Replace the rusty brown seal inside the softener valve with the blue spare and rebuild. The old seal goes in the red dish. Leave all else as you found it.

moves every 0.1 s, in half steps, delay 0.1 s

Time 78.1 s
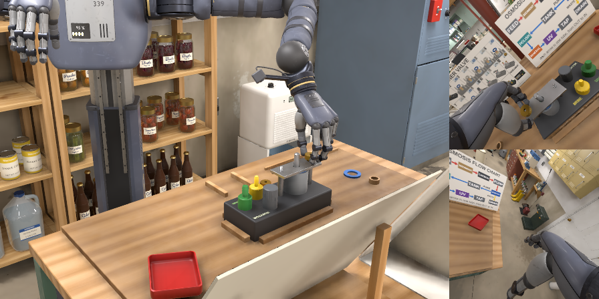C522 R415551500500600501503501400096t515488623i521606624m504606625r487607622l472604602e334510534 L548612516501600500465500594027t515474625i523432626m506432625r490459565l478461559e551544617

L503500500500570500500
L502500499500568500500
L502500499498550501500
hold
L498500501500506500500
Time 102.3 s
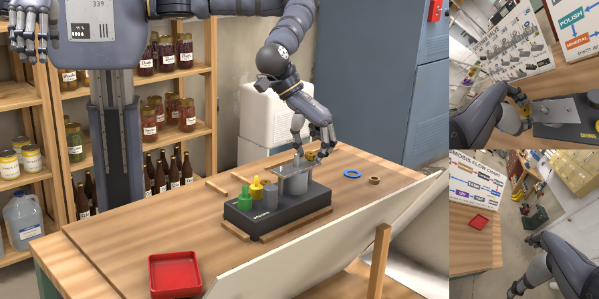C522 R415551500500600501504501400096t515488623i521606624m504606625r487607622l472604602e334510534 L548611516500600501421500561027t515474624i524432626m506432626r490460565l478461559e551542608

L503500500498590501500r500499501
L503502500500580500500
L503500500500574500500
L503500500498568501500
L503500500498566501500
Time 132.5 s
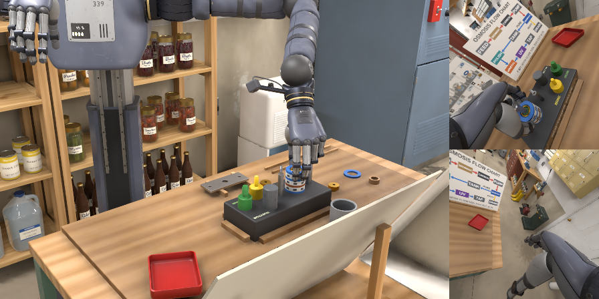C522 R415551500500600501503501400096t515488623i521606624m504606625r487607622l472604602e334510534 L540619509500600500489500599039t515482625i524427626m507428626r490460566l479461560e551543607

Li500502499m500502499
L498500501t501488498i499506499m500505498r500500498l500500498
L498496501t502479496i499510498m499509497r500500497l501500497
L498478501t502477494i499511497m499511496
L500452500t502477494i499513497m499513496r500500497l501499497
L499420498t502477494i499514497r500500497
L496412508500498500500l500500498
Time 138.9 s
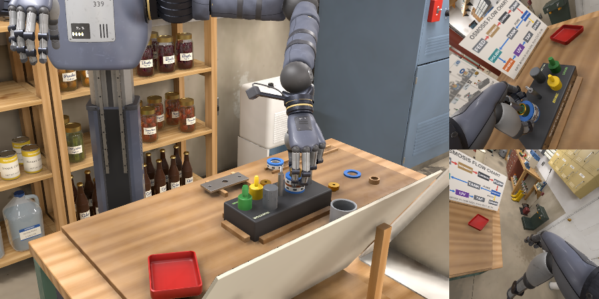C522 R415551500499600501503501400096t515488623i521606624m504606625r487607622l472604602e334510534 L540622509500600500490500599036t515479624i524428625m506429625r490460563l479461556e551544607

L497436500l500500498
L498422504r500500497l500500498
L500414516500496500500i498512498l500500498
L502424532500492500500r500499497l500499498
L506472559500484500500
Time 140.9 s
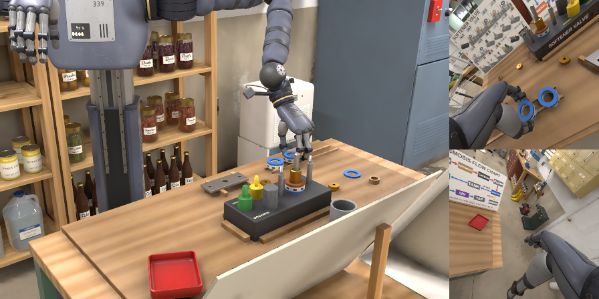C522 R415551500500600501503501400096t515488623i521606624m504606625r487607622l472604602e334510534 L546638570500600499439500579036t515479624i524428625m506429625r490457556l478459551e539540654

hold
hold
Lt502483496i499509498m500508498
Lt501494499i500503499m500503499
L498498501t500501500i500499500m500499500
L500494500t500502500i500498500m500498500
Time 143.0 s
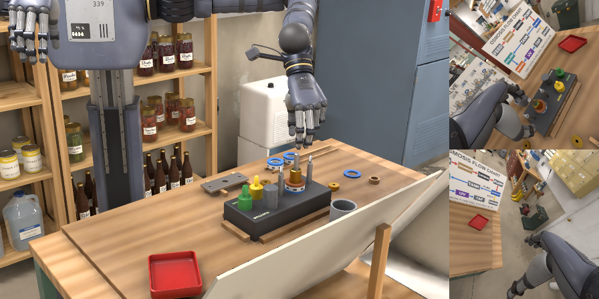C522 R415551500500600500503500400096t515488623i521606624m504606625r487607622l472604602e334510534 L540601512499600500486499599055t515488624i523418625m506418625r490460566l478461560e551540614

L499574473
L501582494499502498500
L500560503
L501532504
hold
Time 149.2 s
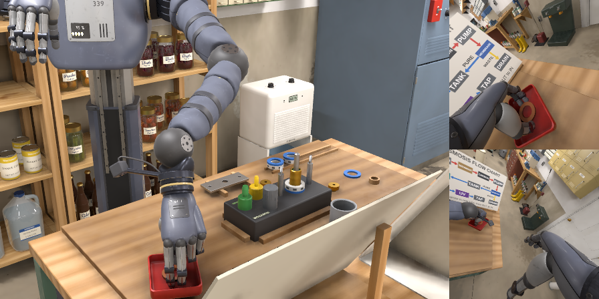C522 R415551500500600501503501400096t515488623i521606624m504606625r487607622l472604602e334510534 L478637445500600500482500598043t515483625i524425626m506425625r490457556l478458551e503568541

L505420506t500503500r500501503l500501503e534460504
L510402512r500502507l501502506e543450509
L524398524r500501504l501500503e555452520
L539404538r500500504l500500503e564458531
L554424554r500500502l500500502e575464548
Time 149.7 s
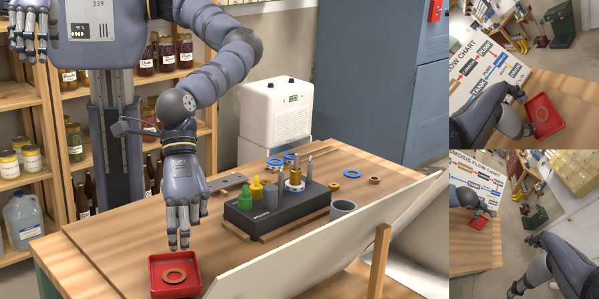C522 R415551500500600501503501400096t515488623i521606624m504606625r487607622l472604602e334510534 L482614448500600499482501598052t515487625i524420626m506420625r490459562l479460556e516556546

L564444567r500500502e578468558
L573466575500502500500r500500502
L577484579r500500502l500500501
L579498582501502502500
L579502583501502502500r500501501
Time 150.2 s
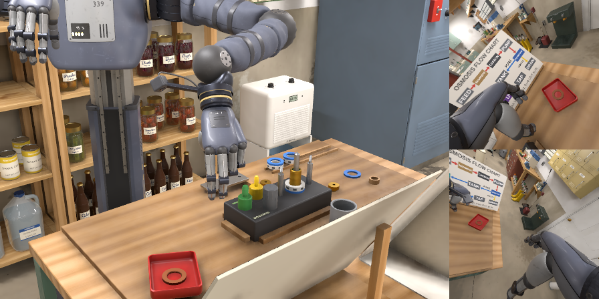C522 R415551500500600501504501400096t515488623i521606624m504606625r487607622l472604602e334510534 L500603467500600499483501599052t515487625i524420626m506420625r490459565l478460559e536551565

L580504580
L578504578502502499500l501501501
L578504581
L578502581500502500500
L578502581
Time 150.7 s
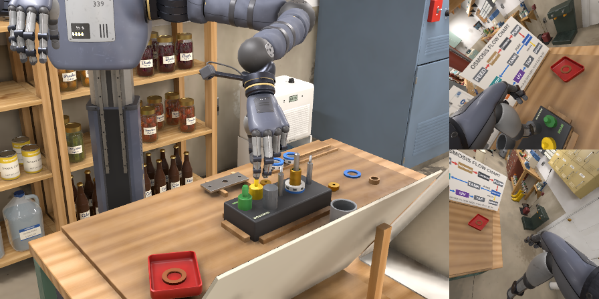C522 R415551500500600501504501400096t515488623i521606624m504606625r487607622l472604602e334510534 L521604489501600499485501599052t515487625i524420626m506420625r490460566l479461560e548547591

L578502581500502500500
L578504581
L578504578501502502500
L578502578
L578502581500502500500
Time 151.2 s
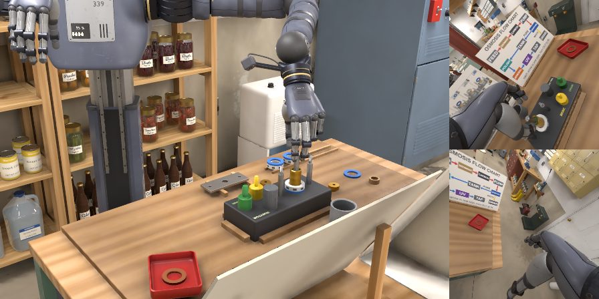C522 R415551500500600501504501400096t515488623i521606624m504606625r487607622l472604602e334510534 L542605510500600499486501599052t515487625i524420626m506420625r490460566l479461560e551540615

L578504581e493478575
L578504581
L578504578500502500500
L578510581
L576520578500502500500
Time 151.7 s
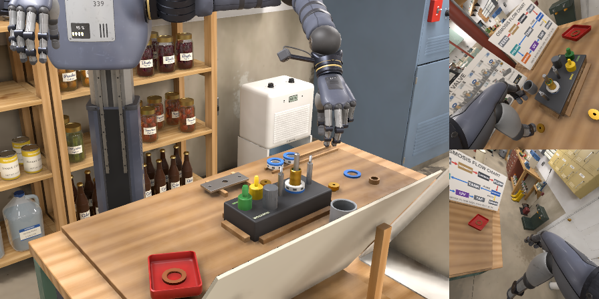C522 R415551500500600501504501400096t515488623i521606624m504606625r487607622l472604602e334510534 L563606532500600498488502599052t515487625i524420626m506420625r490460566l479461560e548534633

L573534575
L566556565
L554574554
L537592537500502500500
L524598524
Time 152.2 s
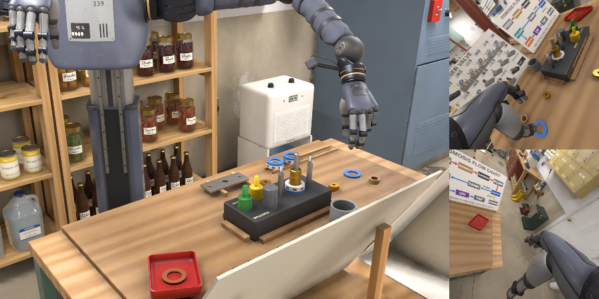C522 R415551500500600501504501400096t515488623i521606624m504606625r487607622l472604602e334510534 L580620549500600498488502599052t515487625i524420626m506420625r490460566l479461560e547538636

L513584513
L505560506
L500532503
hold
hold
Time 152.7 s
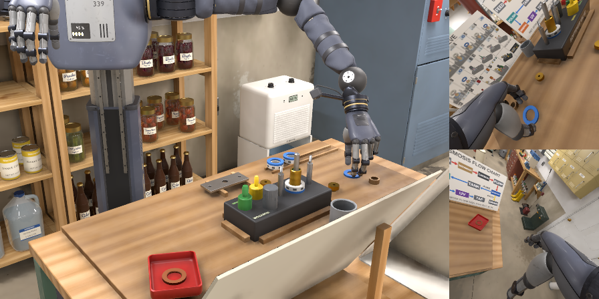C522 R415551500500600501503501400096t515488623i521606624m504606625r487607622l472604602e334510534 L583637552500600498489502599052t515487625i524420626m506420625r490460566l479461560e549543631

hold
L500510503t500497500i500502500m500502500
L501518504t500494499i500503499m500503499r500500499l500500499
L501514504t500498500i500502500m500502500r499500500l500499500
Lt500493499i500504499m500504499r500500499l500499499
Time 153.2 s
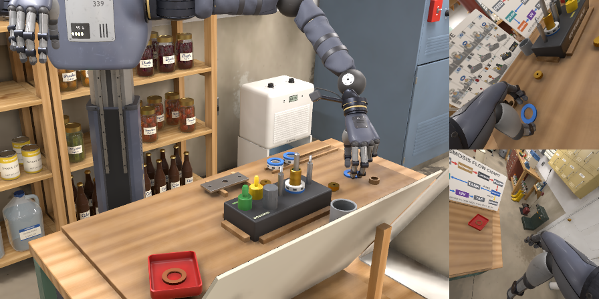C522 R415551500500600501503501400096t515488623i521606624m504606625r487607622l472604602e334510534 L583639552500600498489502599046t515483624i524422625m506422625r490460566l479461559e549544631

L498500501499500498500t500501500i500500501m501500500r500500501l500500501
Li500499500m500499500
hold
Lt500496500i500505499m500504500
Li500505500r500500499
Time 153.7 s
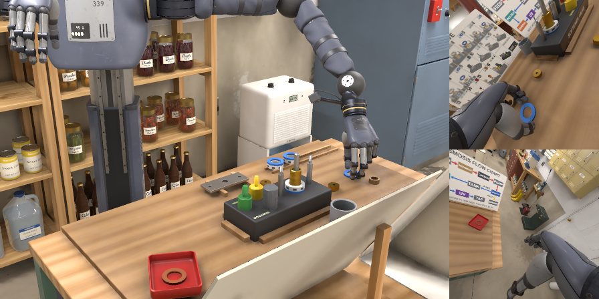C522 R415551500500600501503501400096t515488623i521606624m504606625r487607622l472604602e334510534 L583639552500600498489502599046t515483624i524422625m506422625r490460567l479461560e549544631

Li500505500l500500499
L500498500t500496500i500504500m500504500
Li500505500m500504500
Lt499497500m500504500
Lt499501500i500504500m500499500
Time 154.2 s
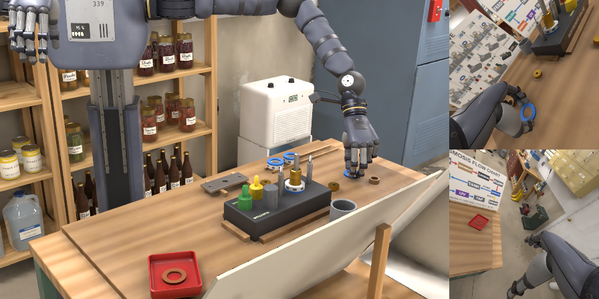C522 R415551500500600501503501400096t515488623i521606624m504606625r487607622l472604602e334510534 L583639552500600498489502599033t516478624i524430625m506429625r490460566l478461559e549544631

Li500505500
Li500505500
Lt500501500i500505500
Li500506500
Li499506500
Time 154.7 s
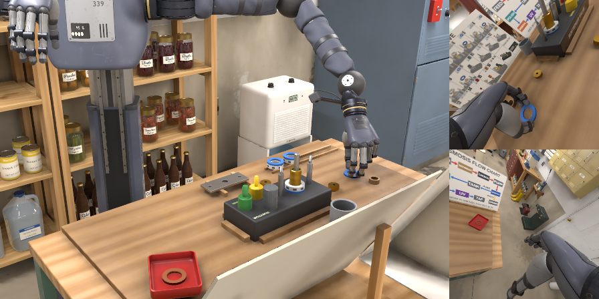C522 R415551500500600501503501400096t515488623i521606624m504606625r487607622l472604602e334510534 L583639552500600498489502599033t515480624i524435626m506428625r490460566l478461559e549544631

Li499507499
Li499508499
Lt501494500i499504499m500502500
Lt501487498i499507498m500505499r500499498l501499498
Lt502481496i498509496m500508498r500500497
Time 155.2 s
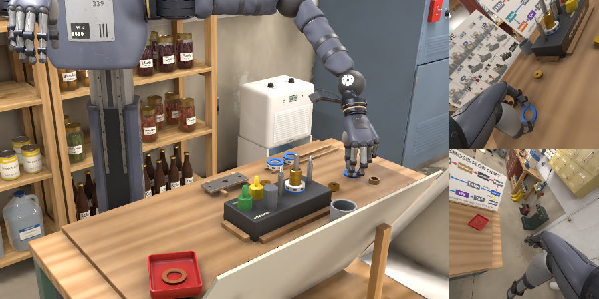C522 R415551500500600501503501400096t515488623i521606624m504606625r487607622l472604602e334510534 L583639552500600497489503599029t515478624i524439626m506429625r490460566l478461559e549544631

Li498510496r500500497l501499497
Lr500500497
Lt502485496r500500497l500500498
Lr500500497l500500498
Lr500500497l500500498
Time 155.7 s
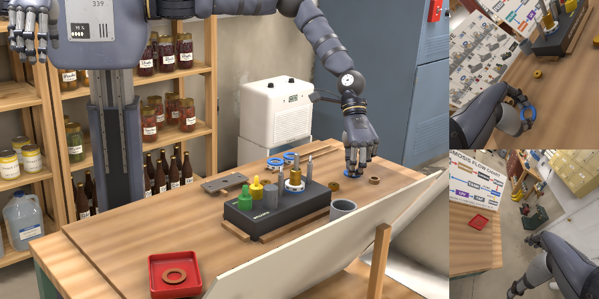C522 R415551500500600501504501400096t515488623i521606624m504606625r487607622l472604602e334510534 L583639552500600498489502599023t514475624i524437626m506436623r490460561l479460555e549544632

hold
Lr500499497l500499498
hold
hold
Lr499499499l500499498
L500502500
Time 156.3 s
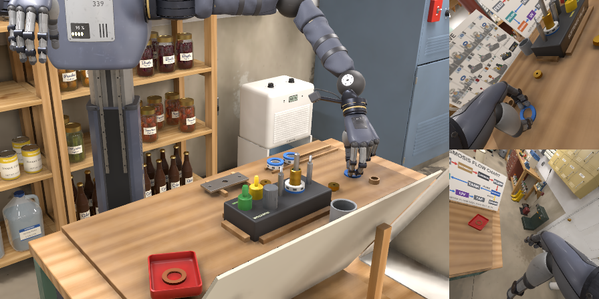C522 R415551500500600501503501400096t515488623i521606624m504606625r487607622l472604602e334510534 L583639552500600498489502599023t513474624i524437626m506436623r490458556l478458551e549544632

hold
L500500500r500498499
hold
L502498499t503489497i498511496m500499500
Lt502495499i499508498m500496501
L500494500t502497499i499507498
L496478498m500497501
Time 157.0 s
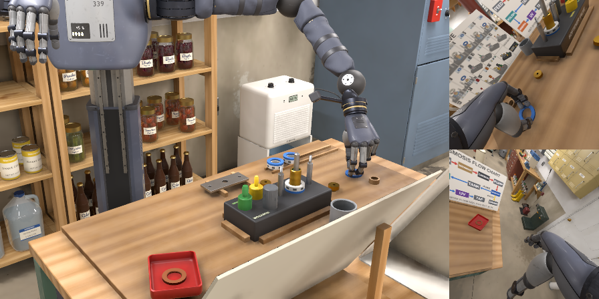C522 R415551500500600501503501400096t515488623i521606624m504606625r487607622l472604602e334510534 L583638552500600498489502599023t513474624i524438626m506433624r490457556l478458551e548544632

L492462493
L474448474l500500501
L454440455
L440442441e501470492
L434446435e503484485
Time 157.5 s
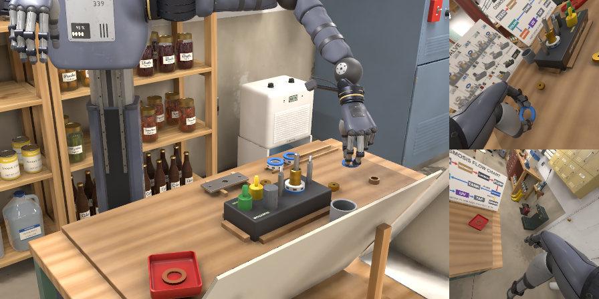C522 R415551500499600501503501400096t515488623i521606624m504606625r487607622l472604602e334510534 L576626546501600498489502599025t514475624i524439626m506432624r490457556l478458551e548537632

L433448433
L434448435
L434448435
L433448433
L434448435
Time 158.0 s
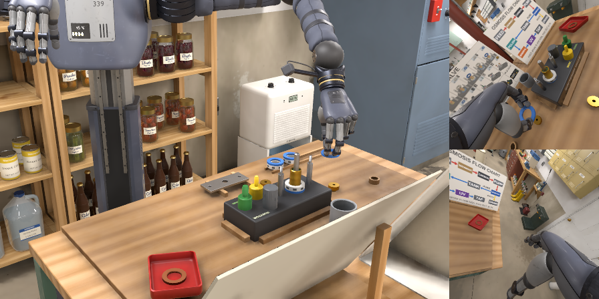C522 R415551500499600501503501400096t515488623i521606624m504606625r487607622l472604602e334510534 L558612528501600498489502599025t514475624i524439626m506432624r490457556l478458551e550536626

L434448435
L434448435
L437458438
L451502452
L471550470
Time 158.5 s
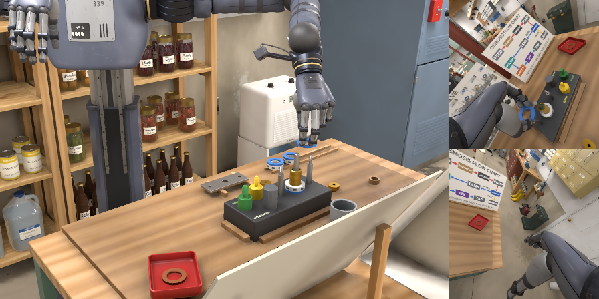C522 R415551500500600501503501400096t515488623i521606624m504606625r487607622l472604602e334510534 L541600511501600498489502599025t514475624i524439626m506432624r490457556l478458551e551540613

L487566487t502494499i499506498
L496554498t502495499
L498530501
hold
hold
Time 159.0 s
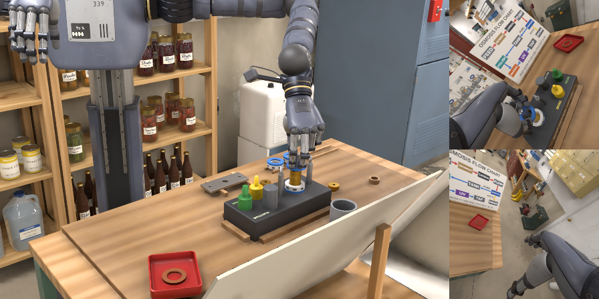C522 R415551500499600501504501400096t515488623i521606624m504606625r487607622l472604602e334510534 L539613508500600498489502599025t514475624i524439626m506432624r490457556l478458551e551543609

L501500502
hold
L500506500
L499510498
L499514498
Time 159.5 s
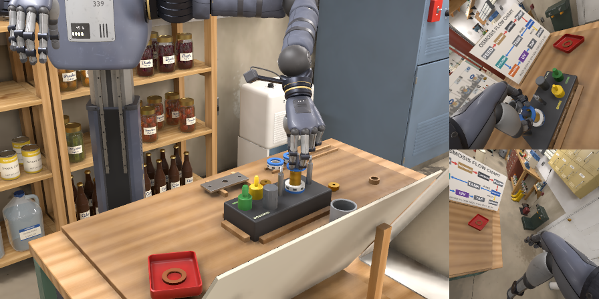C522 R415551500500600501503501400096t515488623i521606624m504606625r487607622l472604602e334510534 L539613508500600498489502599025t514475624i524439626m506432624r490457556l478458551e551543609

L499512498
Lt501494499
Lt501492499m500501500
L501506502t502490498i498507498m500502499
Lt502488498i498508498l501500500
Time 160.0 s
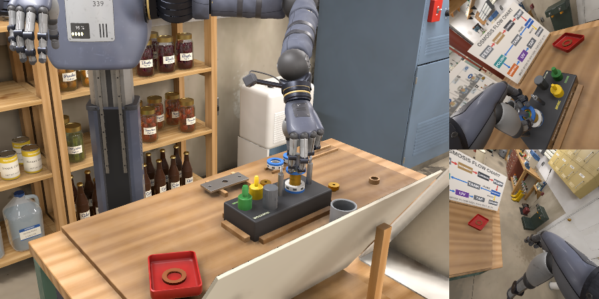C522 R415551500500600501503501400096t515488623i521606624m504606625r487607622l472604602e334510534 L538615508500600498489502599025t514475624i524439625m506432624r490457556l478458551e551543608

Lt502488497m500503499
L503512500t502490498i499505498m500502500r500501502l501501501
L504520502t501496500i500498499m500501501r500503506l500501503
L505524503t500499500i500493499r500502508l501503506
L507526502i500493500m500501501r500501507l501502506
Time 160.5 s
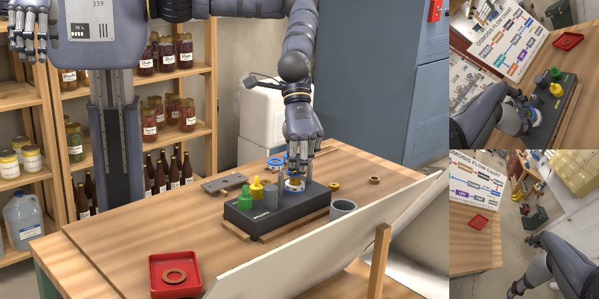C522 R415551500500600501503501400096t515488623i521606624m504606625r487607622l472604602e334510534 L539617508500600498489502599025t515474624i524438625m507431625r490459560l478459553e551544608

L507526502r500500504
L505526503t499500500i500498500r500500502l500500502
L505524503t499500501l500500502
L504520502l500500501
hold
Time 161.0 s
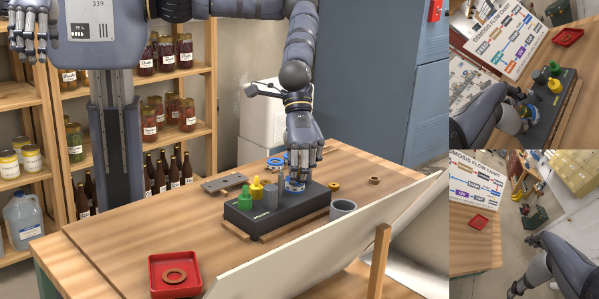C522 R415551500500600501503501400096t515488623i521606624m504606625r487607622l472604602e334510534 L539622508500600497489503599028t516474624i524432625m507431626r490459565l479461559e551544607

L503508503m499502500
Lt499500500
hold
Lt499504500i500497500m500498499
Lt498514499i500488500m500488499
L503502503t498519499i500487500m500485499
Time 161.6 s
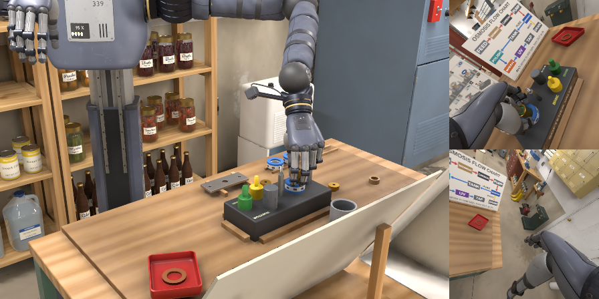C522 R415551500500600501503501400096t515488623i521606624m504606625r487607622l472604602e334510534 L540622508500600497489503599029t516474624i524430625m506430625r490459565l479461559e551545607

L503480503t498520499m500489500
L500450500t500507500m500497500
L499420498t501498500
L498404504t501495501
L503420529501494502500
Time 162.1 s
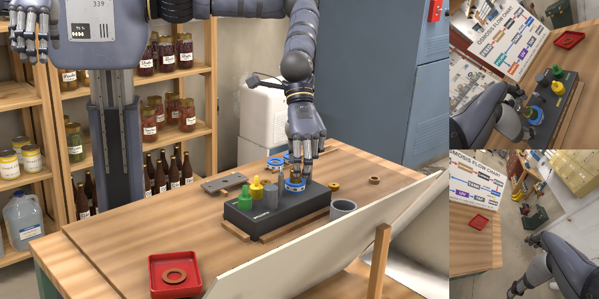C522 R415551500500600501504501400096t515488623i521606624m504606625r487607622l472604602e334510534 L540611509500600498489502599058t514491624i524418625m506418625r490459565l479461559e551541611

L505454555501486502500
L508498581500480500500e495478573
L510530595502476499500
L509544601501474502500
L509548601501474502500
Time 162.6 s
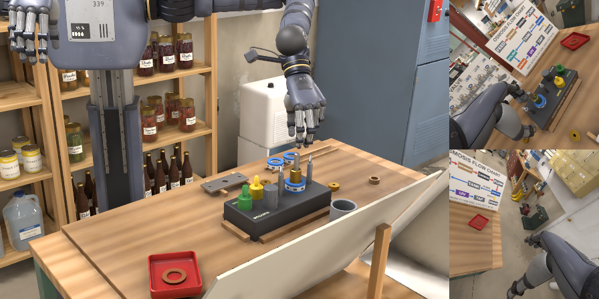C522 R415551500500600501504501400096t515488623i521606624m504606625r487607622l472604602e334510534 L542606527501600498473502596055t515488625i524418625m506418625r490459565l479461559e549535629

L509548598501474502500
L509546598503476500500e479482566
L509546601503476500500e475494564
L509546601501474502500
L509548598501474502500
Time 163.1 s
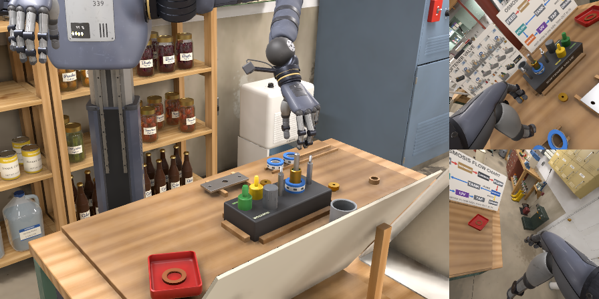C522 R415551500500600501504501400096t515488623i521606624m504606625r487607622l472604602e334511534 L544619554500600499451501587055t515488625i524418625m506418625r490459565l479461559e542531647

L509550588501478502500
L506550559502486499500
L504546530502492499500
L502530509
hold
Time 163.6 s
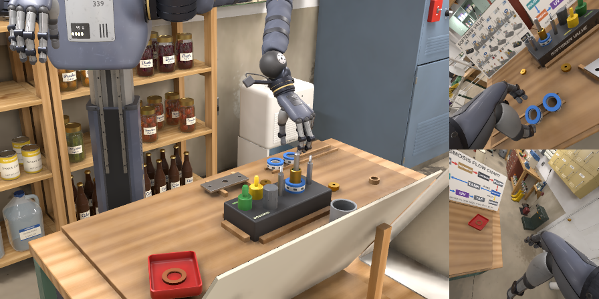C522 R415551500500600501503501400096t515488623i521606624m504606625r487607622l472604602e334510534 L546632570500600500439500579055t515488625i524418625m506418625r490459565l479461559e539535654

hold
hold
L498510501t500497500i500504500m500504500
L498524501t500496500i500505500m500505500
L498528501t500496500i500505500
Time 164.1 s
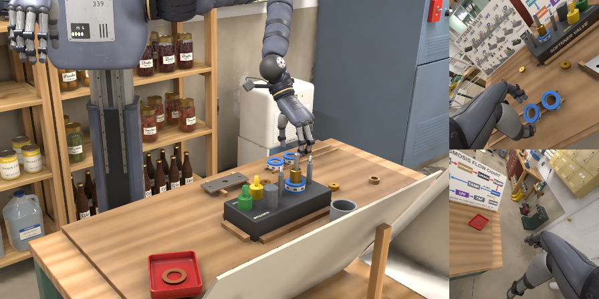C522 R415551500500600501503501400096t515488623i521606624m504606625r487607622l472604602e334510534 L546634570500600500439500579052t515487625i524420625m506420625r490459565l479461559e540536653

L499524498t500496500i500505500m500505500
L497514500t500496500i500504500m500504500
Lt500496500i500505500m500504500
Lt500496500i500504500m500504500
Lt500500499i500501500m501504500
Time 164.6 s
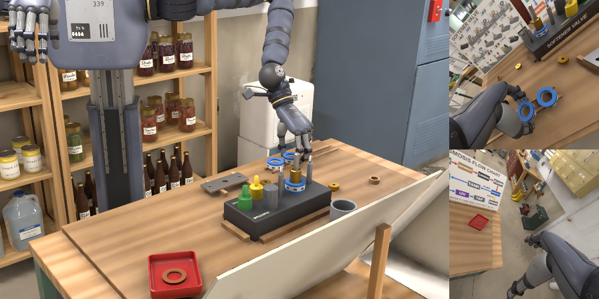C522 R415551500500600501503501400096t515488623i521606624m504606625r487607622l472604602e334510534 L546638570500600500439500579040t515482625i524427625m506427625r490459565l479461559e540539652

Li500499500m501501500
Lt501490499i499504500m500503499l500500499
L500496500t502481497i499508499m499507498r500500497l500500497
L500478500t502475495i499512498m499510497l501500497
L499456496t502478494i499512497m500511496r500500497
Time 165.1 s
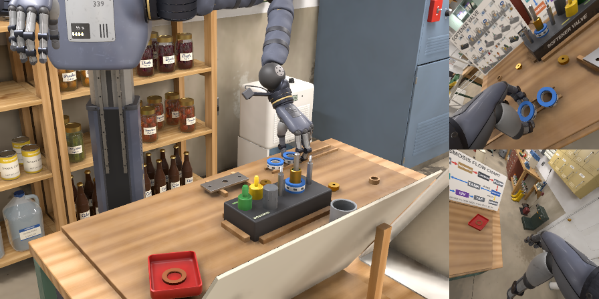C522 R415551500500600501503501400096t515488623i521606624m504606625r487607622l472604602e334510534 L546637570500600500439500579037t515479624i524427626m506428625r490459564l479461558e540537652

L497438474500506500500t501477494i498514497m500512496r500500497l501499498
L494430448500514500500l501499498
L491438422500520500500r500500497l500500498e519482459
L490450408500524500500t502477494r500500497l500500498
L492454404500524500500
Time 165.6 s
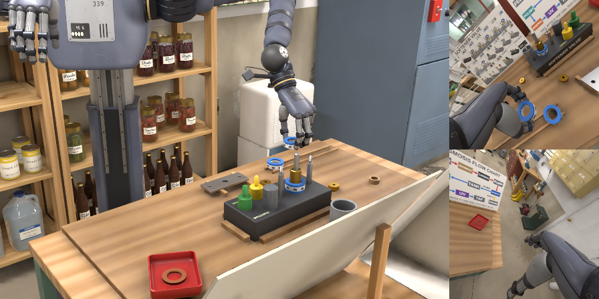C522 R415551500500600500503501400096t515488623i521606624m504606625r487607622l472604602e334510534 L544621558500600500448500586036t515479624i524428626m506429625r490459560l479460554e543531645

L492456404500524500500i499513497r500499497l500499498
L490454405500524500500
L490454405500524500500
L490454405498524501500r499499499l500499499
L490454405498526501500
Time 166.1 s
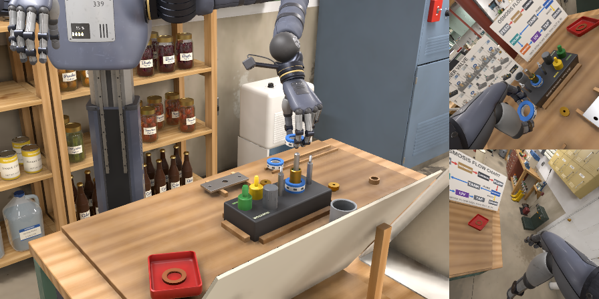C522 R415551500500600500503500400096t515488623i521606624m504606625r487607622l472604602e334510534 L542609532500600501469499595036t515479624i524428626m506429625r490459557l479459552e549534628

L492454404499526498500
L491464409499524498500
L493508431499518498500
L496552457499510498500
L499566483500504500500
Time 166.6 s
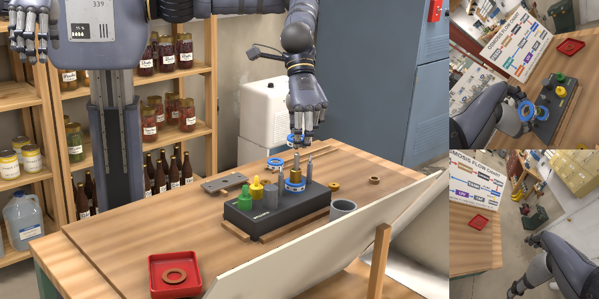C522 R415551500500600501503501400096t515488623i521606624m504606625r487607622l472604602e334510534 L540604510500600500488500599036t515479624i524428626m506429625r490458556l478459551e551542611

L500554497
L500530503
hold
hold
L500506503500500503500
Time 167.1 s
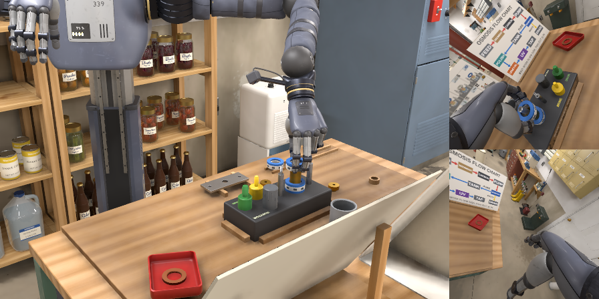C522 R415551500500600501503501400096t515488623i521606624m504606625r487607622l472604602e334510534 L540614509500600500489500599036t515479624i524428626m506429625r490458556l478459551e551543609

L501512502501500504500
L501514502
L500512500501500502500
L498508501
hold
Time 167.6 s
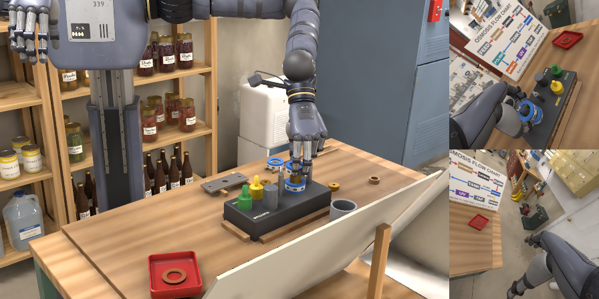C522 R415551500500600501503501400096t515488623i521606624m504606625r487607622l472604602e334510534 L540617509498600501489499599036t515479624i524428626m506429625r490458556l478459551e551544608

hold
hold
L500508500
L498518501
L498522501
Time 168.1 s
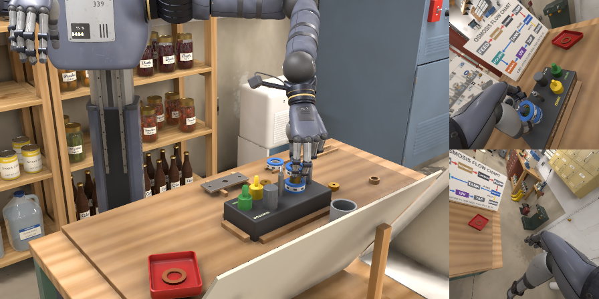C522 R415551500500600501503501400096t515488623i521606624m504606625r487607622l472604602e334510534 L540618509498600501490499599036t515479624i524428626m506429625r490458556l478459551e551544608

L500522500
L501518502
L501512502
L498506501
hold
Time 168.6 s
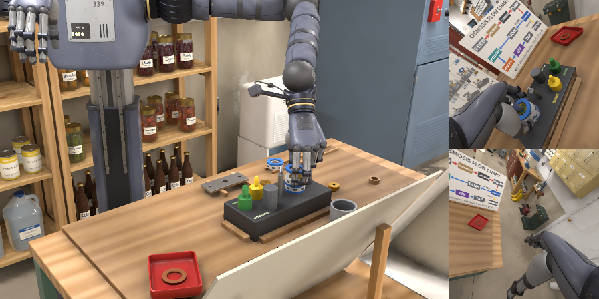C522 R415551500500600501503501400096t515488623i521606624m504606625r487607622l472604602e334510534 L540622509498600501490499599036t515479624i524428626m506429625r490458556l478459551e551545607

hold
Lt502482496i498510498m500508498r500499500
L498502501t501494499i499503499m500503499
Lt500501500i500499500m500499500r500501500
L500496500t500502500i501498500m500498500r500501500
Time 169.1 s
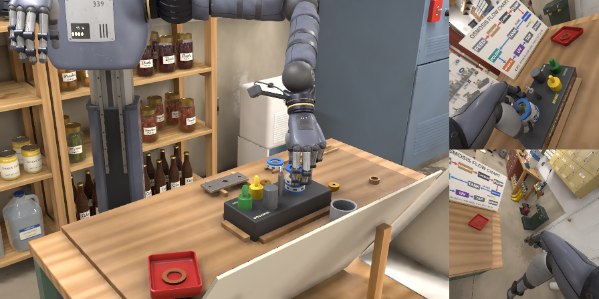C522 R415551500500600501503501400096t515488623i521606624m504606625r487607622l472604602e334510534 L540622509498600501489499599038t515480624i524427625m506428625r490458556l478459551e551545607

L501476502t500503500i500497500m500497500
L500448500t500504500i500496500m500496500
L498418501t500507500i500492500m500492500r500500503l500500503
L498400504i500494500r500501504l500501503
L498396514500496500500t500503500r500501507l501502506
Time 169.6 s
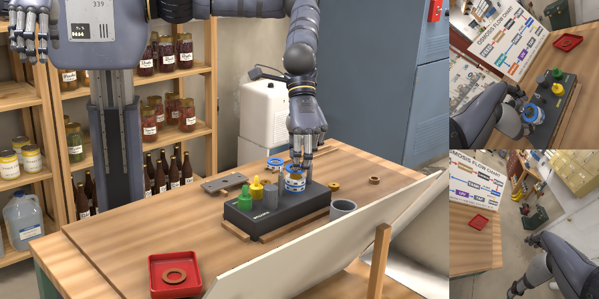C522 R415551500500600501503501400096t515488623i521606624m504606625r487607622l472604602e334510534 L540607509498600501489499599053t515487624i524419626m506420625r490459559l478459553e551542611

L495408529500490500500
L494458559500482500500r500500504l500500503e498480558
L491512584500476500500r500500502l500500502e492478573
L490548593500472500500r500500502e489478576
L490560593502472499500
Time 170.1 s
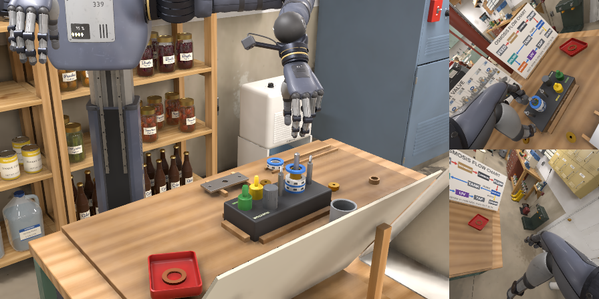C522 R415551500500600501504501400096t515488623i521606624m504606625r487607622l472604602e334510534 L538600526498600500472500596055t515488624i524418626m506418625r490460565l478461559e550536627

L489566588502474499500l501500501
L489568586500474500500
L489568586500474500500
L491566587502474499500e489498540
L491566584502474499500
